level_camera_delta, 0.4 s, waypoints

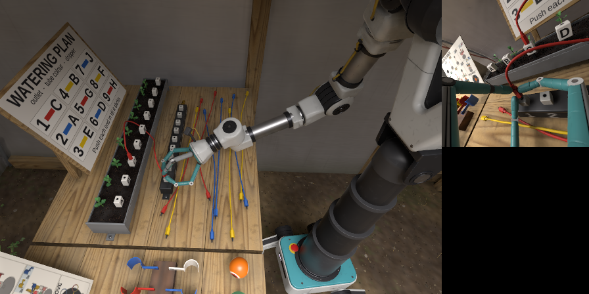R -205 721 488, -85 35 -41, 12 86 49, 15, tips 0 -13 166, 13 5 166, -13 6 168. Base. Camera 786, 0 76 66, 100 -1 0

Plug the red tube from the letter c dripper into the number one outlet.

R503502501501499499485t500501500i494499497m503502498 B500500500
